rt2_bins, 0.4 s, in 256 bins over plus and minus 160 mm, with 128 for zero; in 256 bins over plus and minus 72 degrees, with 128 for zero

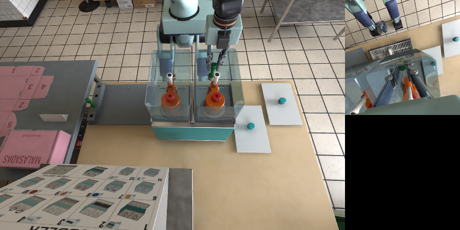R 395 121 281, -1 0 -100, 0 100 0, 20. Base. Camera 828 21 780, -41 -9 -91, -5 100 -7

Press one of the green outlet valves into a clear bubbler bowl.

0 128 128 127 128 128 128 197 128 128 128
